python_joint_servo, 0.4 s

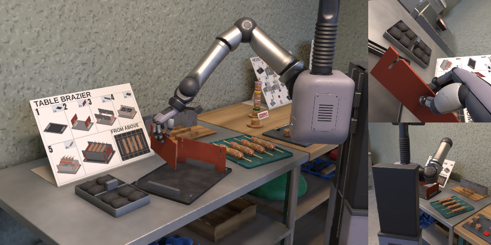R joints 136 19 24 104 -84 -11 45, 549 -56 129, 4 -3 -100, 86 52 2, 0, tips 12 33 104, 19 42 105, 5 43 104, -9 36 47. Torso joints 785. Base. Camera 375 1358 641, 7 -95 -30, -100 -8 2
arm.servo_j([2.368, 0.328, 0.420, 1.819, -1.472, -0.188, 0.784])
arm.gripper.move(0.000)
arm.move_thumb(0.012, 0.033, 0.104)
arm.move_index(0.019, 0.042, 0.105)
arm.move_middle(0.005, 0.043, 0.104)
arm.move_ring(-0.009, 0.036, 0.047)
torso.move(0.785)
base.move(0.000, 0.000, 0.000)

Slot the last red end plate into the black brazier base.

arm.servo_j([2.145, 0.313, 0.763, 1.686, -1.271, -0.336, 0.290])
arm.move_thumb(0.017, 0.064, 0.086)
arm.move_index(0.016, 0.026, 0.097)
arm.move_middle(0.003, 0.029, 0.096)
